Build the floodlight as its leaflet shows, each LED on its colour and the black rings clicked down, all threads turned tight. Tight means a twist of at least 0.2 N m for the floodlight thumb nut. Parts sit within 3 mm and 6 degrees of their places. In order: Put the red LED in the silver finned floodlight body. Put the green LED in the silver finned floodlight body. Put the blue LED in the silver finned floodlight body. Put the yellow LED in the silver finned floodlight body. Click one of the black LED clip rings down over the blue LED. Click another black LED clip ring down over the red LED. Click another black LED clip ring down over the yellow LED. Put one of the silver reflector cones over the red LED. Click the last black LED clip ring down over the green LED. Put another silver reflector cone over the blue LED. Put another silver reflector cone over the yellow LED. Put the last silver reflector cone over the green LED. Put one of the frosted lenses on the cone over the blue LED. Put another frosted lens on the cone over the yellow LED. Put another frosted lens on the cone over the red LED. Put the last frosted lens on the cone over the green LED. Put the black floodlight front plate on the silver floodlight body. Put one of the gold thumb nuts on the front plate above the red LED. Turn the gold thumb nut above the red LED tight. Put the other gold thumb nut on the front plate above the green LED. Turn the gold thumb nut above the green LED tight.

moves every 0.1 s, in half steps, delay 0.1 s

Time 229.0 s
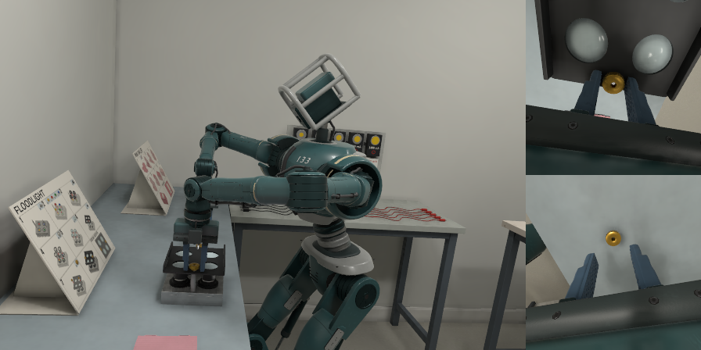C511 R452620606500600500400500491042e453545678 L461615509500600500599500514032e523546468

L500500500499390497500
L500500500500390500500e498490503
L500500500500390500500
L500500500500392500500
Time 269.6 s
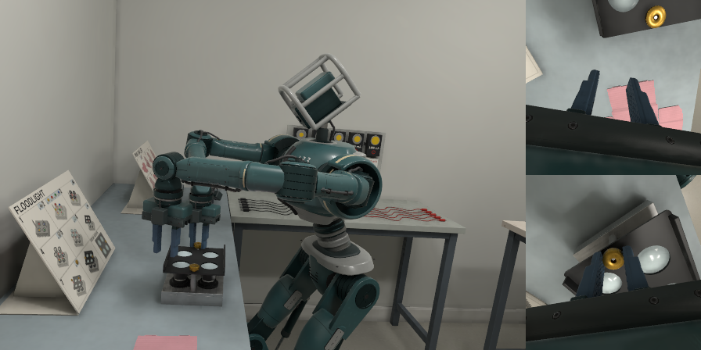C511 R457614549500600500596500472025e444548621 L445599494500600500594500466036e517542473

R500500500500502500500
R500500500500536500496
R500500500500578500500
R497500501500602500500e502488497
R497500501501608498500
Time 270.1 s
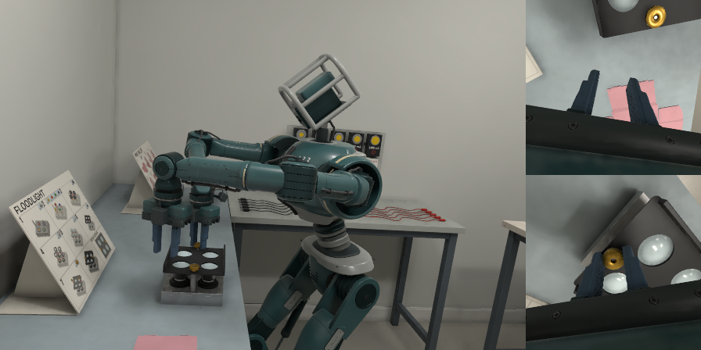C511 R457614549500600500580500440024e444547621 L445599494500600500594500466036e517542473

R497500501503610499500
R497500501503610499500
R497500501502610501500
R497500501500610500500
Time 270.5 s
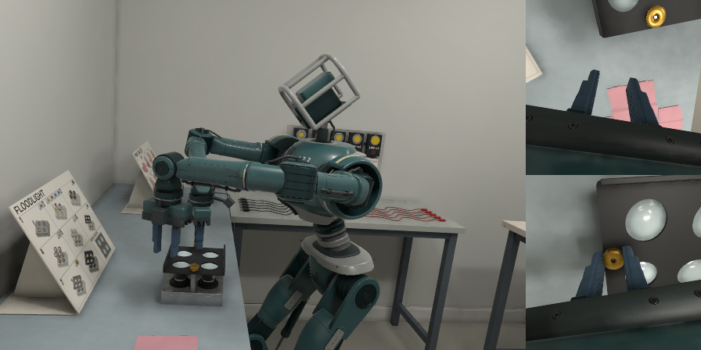C511 R457614549500600500515500401024e444545621 L445599494500600500594500466036e517542473

R499500502500610500500e503484499
R499500502503610499500
R499500502503610499500
R499500502502608501500
